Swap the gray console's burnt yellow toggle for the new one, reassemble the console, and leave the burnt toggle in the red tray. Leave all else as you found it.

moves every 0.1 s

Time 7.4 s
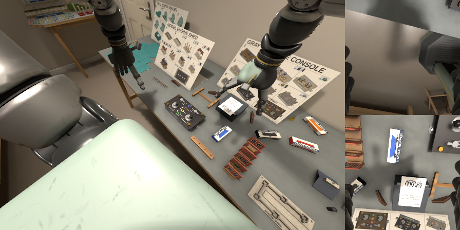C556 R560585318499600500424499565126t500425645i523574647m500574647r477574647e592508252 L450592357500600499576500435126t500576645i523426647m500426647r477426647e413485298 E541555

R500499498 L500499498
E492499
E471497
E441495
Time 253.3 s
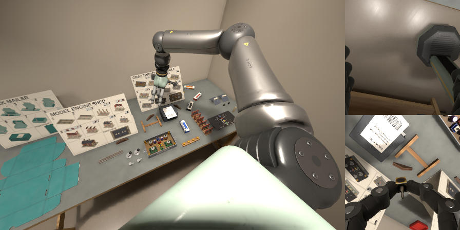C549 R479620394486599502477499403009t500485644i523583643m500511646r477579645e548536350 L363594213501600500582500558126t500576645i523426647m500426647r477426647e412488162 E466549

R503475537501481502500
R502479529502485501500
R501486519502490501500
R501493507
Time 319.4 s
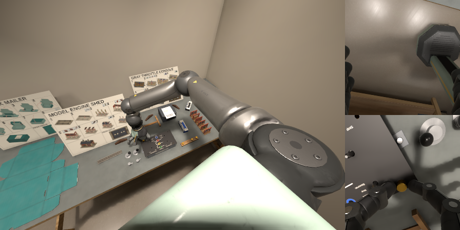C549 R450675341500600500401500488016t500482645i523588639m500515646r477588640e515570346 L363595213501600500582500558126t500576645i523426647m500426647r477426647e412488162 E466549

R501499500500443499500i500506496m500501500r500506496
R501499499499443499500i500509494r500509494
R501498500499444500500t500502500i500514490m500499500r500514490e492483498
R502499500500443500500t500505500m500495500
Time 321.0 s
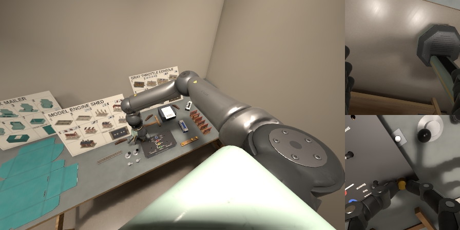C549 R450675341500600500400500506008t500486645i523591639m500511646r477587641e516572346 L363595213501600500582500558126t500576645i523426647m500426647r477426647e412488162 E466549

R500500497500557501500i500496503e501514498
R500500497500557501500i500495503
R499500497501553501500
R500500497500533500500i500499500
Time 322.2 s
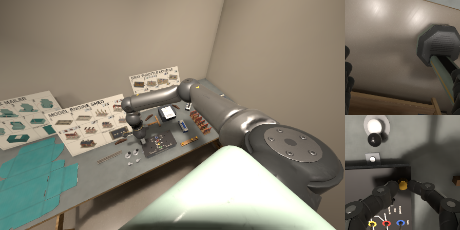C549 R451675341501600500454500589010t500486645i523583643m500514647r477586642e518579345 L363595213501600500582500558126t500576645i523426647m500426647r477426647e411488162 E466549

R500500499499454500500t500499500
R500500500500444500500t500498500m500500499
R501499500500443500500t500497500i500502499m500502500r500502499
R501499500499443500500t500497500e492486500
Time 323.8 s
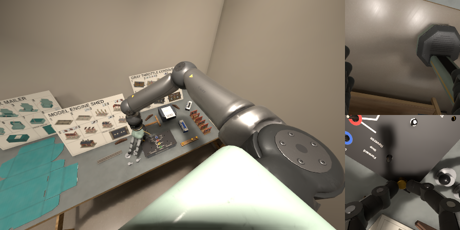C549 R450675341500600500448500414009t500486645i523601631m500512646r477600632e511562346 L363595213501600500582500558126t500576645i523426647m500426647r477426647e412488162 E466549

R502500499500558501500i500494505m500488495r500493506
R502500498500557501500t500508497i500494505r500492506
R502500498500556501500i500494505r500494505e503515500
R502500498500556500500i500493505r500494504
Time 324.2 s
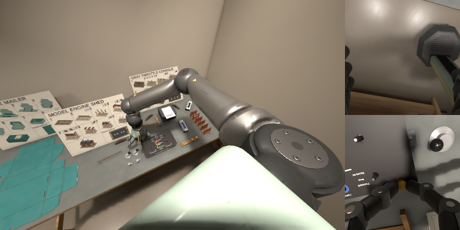C549 R450675341500600500401500483008t500486644i523594637m500511646r477592638e515569346 L363595213501600500582500558126t500576645i523426647m500426647r477426647e412488162 E466549

R501500497500557500500
R501500497500558501500e503515499
R501500497500557501500
R501500497500557501500
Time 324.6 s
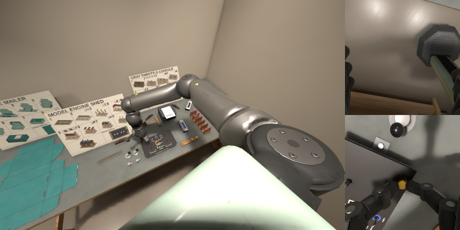C549 R451675342500600500418500557008t500486644i523585642m500512646r477584643e517574346 L363595213501600500582500558126t500576645i523426647m500426647r477426647e412488162 E466549

R500500497501553501500t500506498i500503498m500491497r500503498
R500500497500533501500t500502499i500501499m500497499r500502499
R499500497500508500500t500499500i500501500m500499500r500501500e497501498
R499500498500478500500m500500499
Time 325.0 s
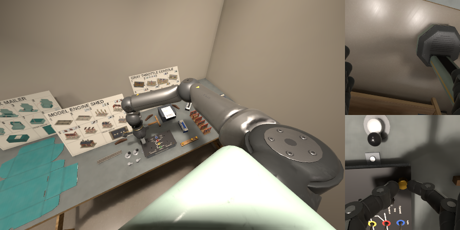C549 R450675341501600500450500587010t500486644i523584643m500514647r477584643e518579345 L363595213501600500582500558126t500576645i523426647m500426647r477426647e412488162 E466549

R499500498499454500500t500498500m500500499e494488501
R500500499499443500500t500498500
R501499500500441500500t500497500i500503499m500501500r500502499
R502499500500442500500i500502499e492486500
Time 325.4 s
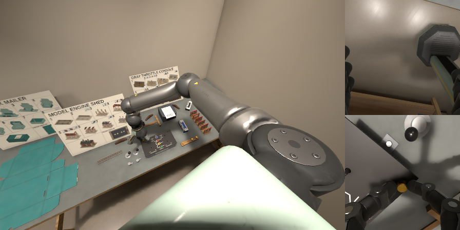C549 R450675341500600500402500521013t500483645i523587641m500514646r477586642e516573346 L363595213501600500582500558126t500576645i523426647m500426647r477426647e412488162 E466549

R502499501500443499500t500498500i500502499r500502499
R501499501500444499500t500499500
R501499500499442499500i500507495m500501500r500507495e493486499
R501498500499442500500i500510493r500510493
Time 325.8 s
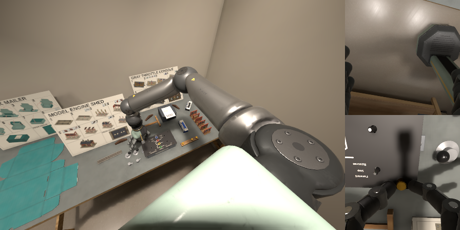C549 R450675341500600500421500439016t500482645i523590639m500515646r477589640e513567346 L363595213501600500582500558126t500576645i523426647m500426647r477426647e412488162 E466549

R501499500500443500500t500501500i500514489m500499500r500515488e491483498
R501499500500443499500t500504500m500496500
R501499500500447499500
R502499500500466500500t500504500m500496500
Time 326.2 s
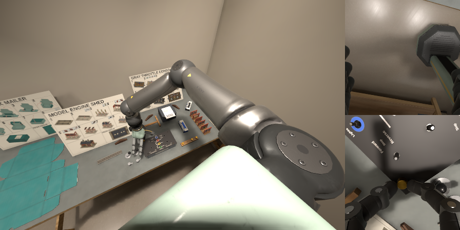C549 R450675341500600500489500401011t500485645i523602630m500513647r477599632e510560345 L363595213501600500582500558126t500576645i523426647m500426647r477426647e412488162 E466549

R502499500500492500500t500504500m500501500
R502500500500523500500t500502499m500496498r500503497
R502500499500546501500t500504498i500497503m500490496r500499500e505514502
R502500499500556501500t500504498i500493506m500489496r500496503
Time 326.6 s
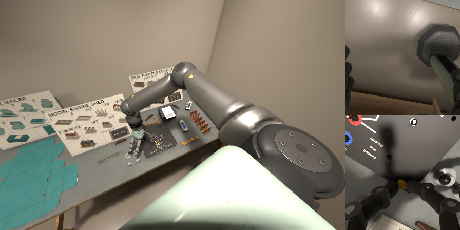C549 R450675341500600500459500409009t500486645i523602630m500513646r477599633e511562345 L363595213501600500582500558126t500576645i523426647m500426647r477426647e412488162 E466549

R502500499500558501500t500506498i500492506m500489496r500494505e505514501
R502500499500558501500t500507497i500493506r500495503
R502500498500557501500i500494505m500489496r500497502
R502500498500557501500i500493504
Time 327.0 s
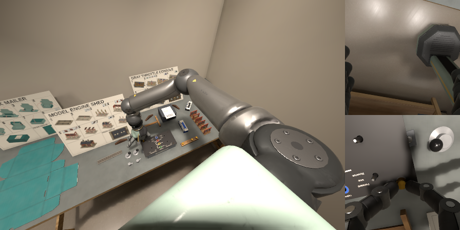C549 R450675341500600500401500483008t500486644i523593637m500511646r477590639e515569346 L363596213501600500582500558126t500576645i523426647m500426647r477426647e412488162 E466549

R501500498500556501500r500494503e503515499
R501500497500558500500t500505498i500498502m500492497r500495503
R501500497500557500500t500503499i500504497m500494498r500497502
R501501497501557501500i500508495r500499501e503514498
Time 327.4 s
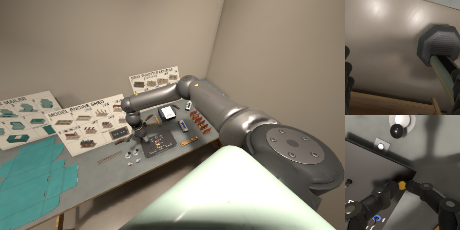C549 R450675342500600500424500565008t500486644i523588640m500512646r477586641e517575346 L363595213501600500582500558126t500576645i523426647m500426647r477426647e412488162 E466549

R501501497501553501500r500501499
R501501498500532501500i500501499r500502498
R501501498500511500500i500501499m500493497
hold
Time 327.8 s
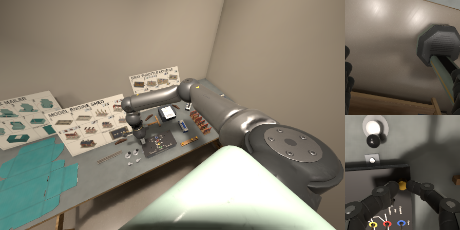C549 R450675341500600501456500590008t500487644i523591638m500512646r477588640e518579345 L363595213501600500582500558126t500576645i523426647m500426647r477426647e412488162 E466549

Ri500499500m500492497
Rt500502500m500494498
Rt500501500i500499501m500498500
R501501498499496501500t500499500i500501500m500501500r500499500
R501501499499475500500
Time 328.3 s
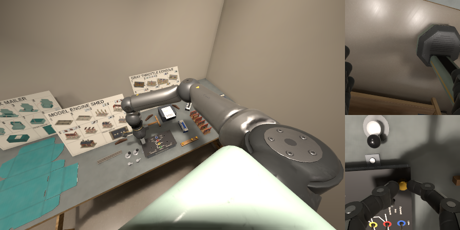C549 R450675341500600500456500590009t500487644i523591638m500513647r477588639e518579345 L363595213501600500582500558126t500576645i523426647m500426647r477426647e412488162 E466549

R501501499500453500500t500498500m500501500e494489501
R500500500500443500500t500498500
R501499500499442499500t500498500m500501500
R501499500499443499500
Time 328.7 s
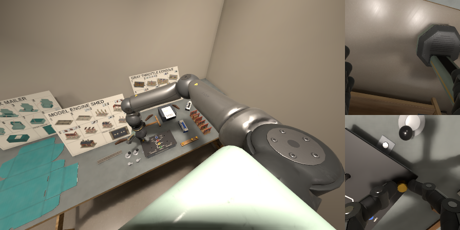C549 R450676341500600500405500532013t500484644i523591638m500515647r477587640e516574346 L363595213501600500582500558126t500576645i523426647m500426647r477426647e412488162 E466549

R501499501500443500500e492485500
R501499500500443500500
R501498500500443500500
R501499500499443499500e491483498
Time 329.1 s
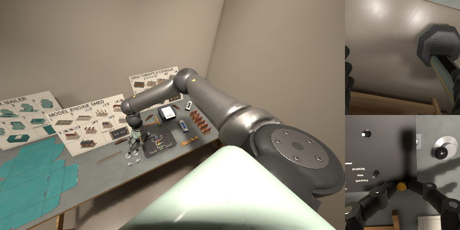C549 R450676341500600500415500448015t500483644i523591638m500516647r477587640e514568346 L363596213501600500582500558126t500576645i523426647m500426647r477426647e412488162 E466549

R501499500499443499500t500499501i500511491m500498500r500515490
R501499500500443500500m500495500
R501499500500448500500m500495500r500513491
R502499500500468500500t500499500m500495500
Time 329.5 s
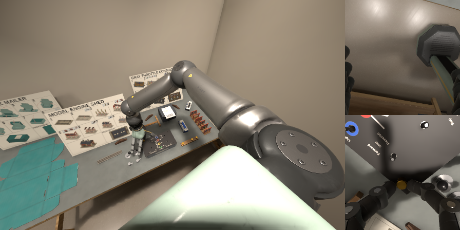C549 R450675341500600500474500403014t500482645i523600632m500513647r477600632e510560345 L363595213501600500582500558126t500576645i523426647m500426647r477426647e412488162 E466549

R502499500500492500500t500502499m500497498r500501499
R502499500500522500500t500506498i500498502m500492496r500498502e499504500
R502500500500547500500t500509497i500494505m500488494r500494505
R501500500500556501500m500487494r500494505
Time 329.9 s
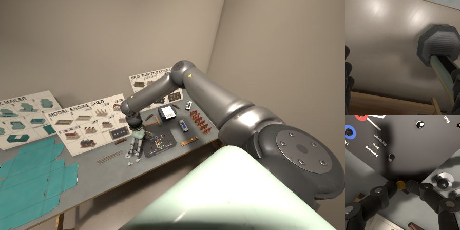C549 R450675341500600500469500405010t500484644i523602630m500511646r477602630e511562345 L363595213501600500582500558126t500576645i523426647m500426647r477426647e412488162 E466549

R502500500500558501500i500494505m500488495r500494505
R502500499501557501500i500494505r500494505e504515500
R502500499501556500500i500493505r500494505
R502500498500557501500r500494505
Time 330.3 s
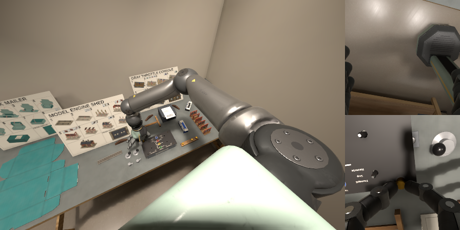C549 R450676341500600500404500473008t500485644i523593637m500510646r477594637e514570346 L363596213501600500582500558126t500576645i523426647m500426647r477426647e411488162 E466549

R502500498500557501500t500506498m500491497e505515500
R502500498500557501500i500496502r500498501
R502500497500557501500
R501501497500557501500i500496502e503513498
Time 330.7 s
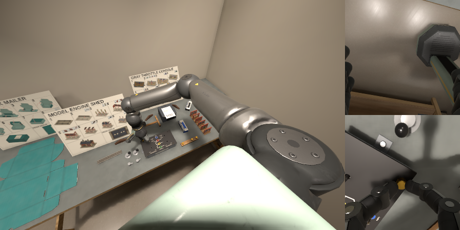C549 R450675342500600500412500548008t500485644i523588640m500511646r477588641e517575346 L363595213501600500582500558126t500576645i523426647m500426647r477426647e412488162 E466549

R501501497500553500500t500504499m500492497r500503498
R500501497500534500500t500501500i500501500m500497499r500503498
R500501497500507500500t500499500i500502499m500500499r500502499
R500501497500479500500m500500499
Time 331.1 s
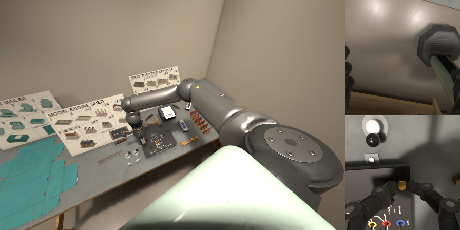C549 R450675342501600500455500589009t500486644i523587641m500512646r477586642e517578345 L363595213501600500582500558126t500576645i523426647m500426647r477426647e412488162 E466549

R500501498499458500500t500498500m500500499
R500500499499449500500t500498500e495487501
R501499499500448500500t500497500m500500499
R501498500500449500500m500501500
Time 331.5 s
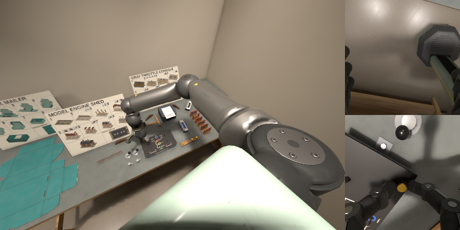C549 R450675341500600500412500548012t500484644i523587640m500513646r477587641e516574346 L363595213501600500582500558126t500576645i523426647m500426647r477426647e412488162 E466549

R502499500499448500500
R501499501499448500500i500503498m500501501r500503498e493486500
R501499500500449499500t500501500i500506496m500502500r500506496
R501498500500449499500i500510493m500502500r500510493
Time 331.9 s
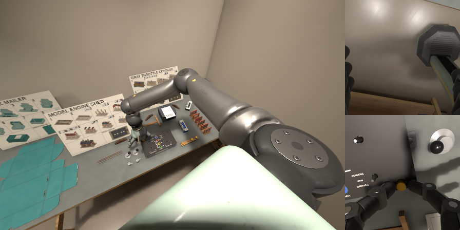C549 R450675341500600500407500462015t500482644i523590639m500515646r477589640e514568346 L363595213501600500582500558126t500576645i523426647m500426647r477426647e412488162 E466549

R501499500500448500500t500500501i500510492m500502500r500509493
R501499500500448500500i500508494r500508493e493484498
R502499500500449499500t500500501i500507494m500500501r500508493
R501498500500449499500t500504500m500496500
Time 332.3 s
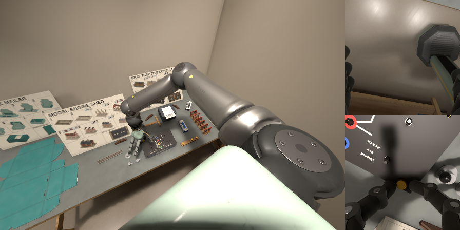C549 R450675341500600500462501408017t500482645i523601631m500516646r477596635e511562345 L363595213501600500582500558126t500576645i523426647m500426647r477426647e412488162 E466549

R501499500499452500500t500505500m500496500
R502499500499470500500t500505500m500495500
R502499500500492500500t500505500m500498500
R501500500501520500500t500501500m500499500e501505499
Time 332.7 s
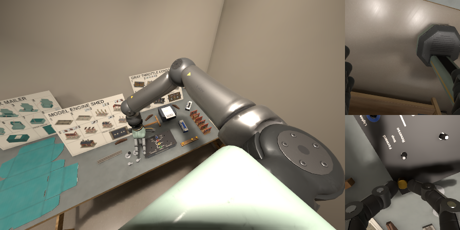C549 R450675341500600500506500400011t500486645i523600632m500514647r477599632e510559345 L363595213501600500582500558126t500576645i523426647m500426647r477426647e412488162 E466549

R501500499500542501500t500504498i500502498m500494497r500502498
R502500499500550501500t500506497i500499501m500489495r500499500
R503500499500552500500t500509496i500495504m500487495r500496503e505514501
R502500498500552500500i500493505r500495504
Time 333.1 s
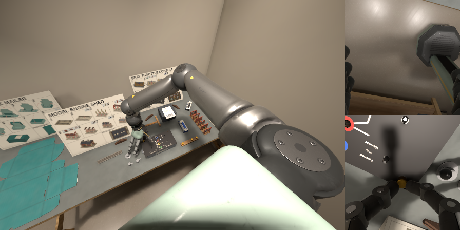C549 R450675341500600500439500421008t500486645i523598633m500511646r477595635e512564345 L363595213501600500582500558126t500576645i523426647m500426647r477426647e412488162 E466549

R502500497500551501500i500493505r500496503
R502500497500551501500i500493505m500490496r500497502e504514500
R502501497500551501500i500493504
R502501496500551501500i500493504r500499501
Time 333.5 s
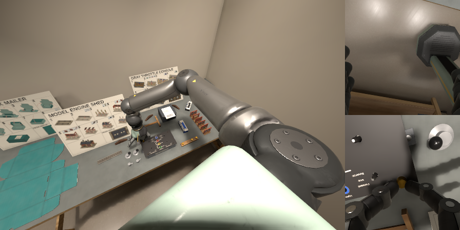C549 R450676342500600500401500486007t500486645i523589639m500511646r477588641e515570346 L363596213501600500582500558126t500576645i523426647m500426647r477426647e412488162 E466549

R501500496500552501500t500507497i500496502m500493497r500502499
R501501496500552500500i500496502e501512498
R500501496500551501500e500511498
R499500496500552501500e502512498
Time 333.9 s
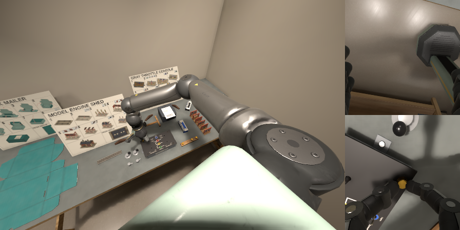C549 R451675342500600501420500561008t500487645i523584642m500512646r477589640e517576346 L363595213501600500582500558126t500576645i523426647m500426647r477426647e412488162 E466549

R499500496500548501500t500508497i500497501m500490496e502511498
R498500496500530501500e500508498
R498500497
hold
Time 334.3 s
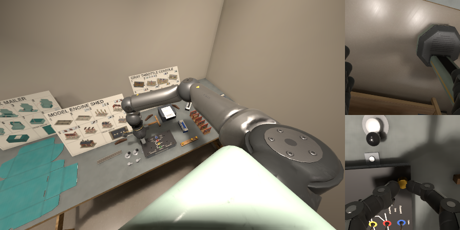C549 R451675342501600500456500590007t500487644i523581643m500512646r477589640e517578345 L363595213501600500582500558126t500576645i523426647m500426647r477426647e411488162 E466549

Rt500507498i500499501m500489496
Rt500505498m500492497
Rt500502499i500499500m500497499r500501500
R498500497499497501500t500499500i500500499m500501500
R498500497499479500500i500501499
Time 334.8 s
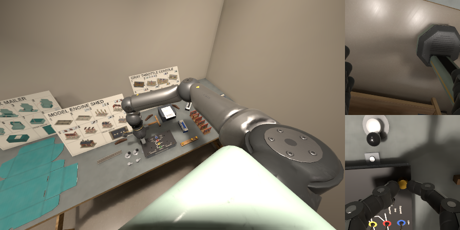C549 R450675341500600500455500589009t500487645i523579644m500514646r477589640e518578345 L363595213501600500582500558126t500576645i523426647m500426647r477426647e411488162 E466549

R499500498500460500500t500499500
R500500499500452500500t500499500m500500499
R501499500499451500500t500498500m500501500e495487501
R502499500499451500500t500498500r500500501
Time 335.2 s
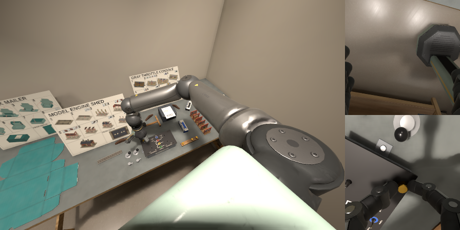C549 R450675341500600500409500542012t500485645i523581643m500514646r477589640e516574346 L363595213501600500582499558126t500576645i523426647m500426647r477426647e412488162 E466549

R502499501500450500500m500501500
R502499501500451500500t500499499r500499501
R501499500500451499500e493486499
R501499500500451499500
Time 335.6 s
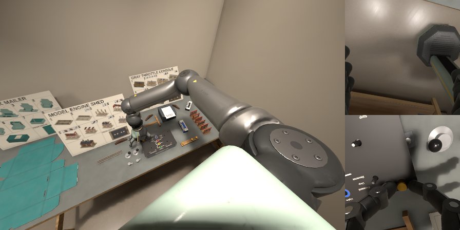C549 R450675341500600500405500469015t500483644i523581643m500515646r477589640e514569346 L363595213501600500582500558126t500576645i523426647m500426647r477426647e412488162 E466549

R501499500500451500500t500501501i500522486m500500501r500513489
R502499500499450500500t500503501m500497501r500514489
R502499501500454499500e492485497
R501499500500472500500t500505500m500495500 Le497501501
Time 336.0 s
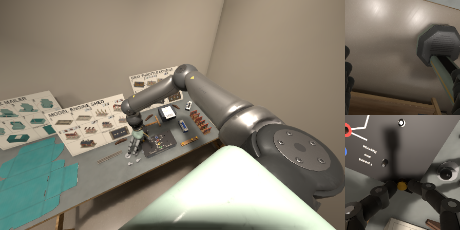C549 R451676341500600500450500413012t500484645i523601631m500514647r477599632e512564346 L363596213501600500582500558126t500576645i523426647m500426647r477426647e411488162 E466549

R500499500500493500500t500501499m500498499
R502500499500519500500t500504498i500499500m500494497r500500499
R502499499500540501500t500507497i500496503m500489495r500497503
R502500499500549501500t500509496i500494505m500488495r500494505e505513501
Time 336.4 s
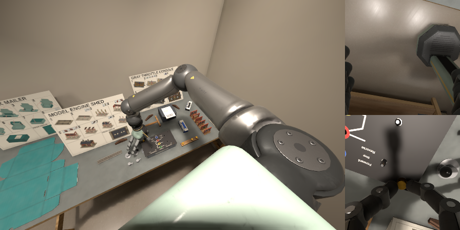C549 R450675341500600500440500420010t500485645i523601630m500512646r477601630e513566346 L363595213501600500582500558126t500576645i523426647m500426647r477426647e412488162 E466549

R502500499500550500500i500494505r500494505
R501500499500549500500i500494505r500494505
R501500498501548501500i500494505r500494505
R501500498501549501500t500504499i500493505m500494498r500493505e503511499
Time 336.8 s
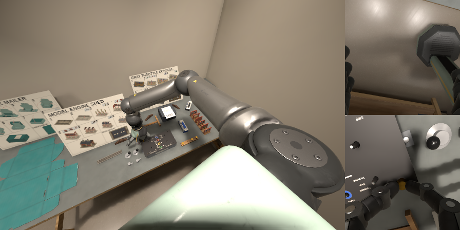C549 R450675341500600500400500493007t500487644i523594636m500511646r477595636e515571346 L363595213501600500582500558126t500576645i523426647m500426647r477426647e412488162 E466549

R501501499500548501500r500497502
R501501498500549501500i500499500r500501499
R501501498500549501500i500500499
R501501498500548501500i500499500r500506496e500512498
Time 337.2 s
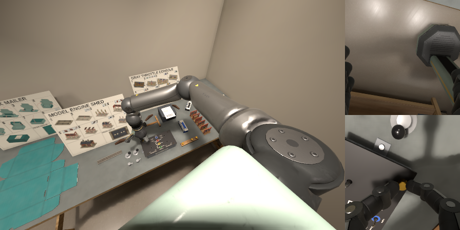C549 R450675341500600500416500555008t500487644i523590639m500512646r477589640e517577346 L363595213501600500582500558126t500576645i523426647m500426647r477426647e411488162 E466549

R501501498500545500500t500503499m500495498r500504497
R501501498500529500500t500501500i500500501m500498500r500501500
R501501498500507500500t500499500i500501500m500499500r500497502
R501501499500478500500m500500499
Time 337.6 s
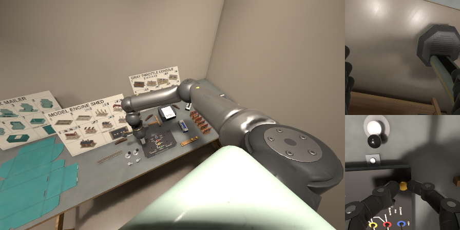C549 R450675341501600500455500589009t500487644i523590639m500514647r477591638e518579345 L363595213501600500582500558126t500576645i523426647m500426647r477426647e412488162 E466549

R501501499500453500500t500498500m500500499e494489501
R501500499499444500500t500498500m500500499
R501499500499442500500t500497500m500501500
R501498501500443500500e494485501
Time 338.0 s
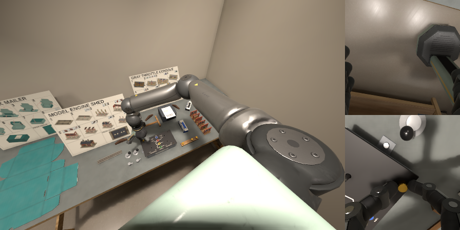C549 R450676341500600500405500531013t500484644i523590639m500515646r477587641e516574346 L363595213501600500582500558126t500576645i523426647m500426647r477426647e412488162 E466549

R502498501500443500500t500498500
R502499501500443499500
R501499500500443499500i500502498r500504497e490485498
R501499500499443500500i500507495m500501500r500506496
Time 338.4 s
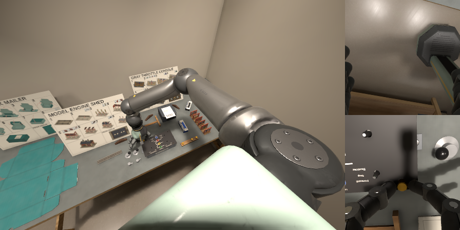C549 R450676341500600500415501448015t500483644i523590639m500515646r477587641e513568346 L363595213501600500582500558126t500576645i523426647m500426647r477426647e411488162 E466549

R501499500499443500500i500513490m500499500r500516488
R502499500500444499500t500504500m500496500e491484497
R502499501500447499500
R501499500500467500500m500496500
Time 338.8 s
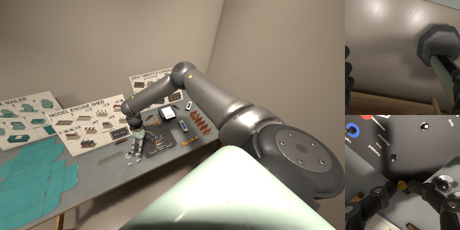C549 R450676341500600500482500402012t500484644i523602630m500514647r477599632e510562345 L363596213501600500582500558126t500576645i523426647m500426647r477426647e411488162 E466549

R501499500500492500500t500504501m500501500
R502499500500522500500t500501500m500498499
R502500499500546501500t500503498i500499501m500493497r500501499
R502501499500556501500t500506497i500495504m500488495r500497502e507516502
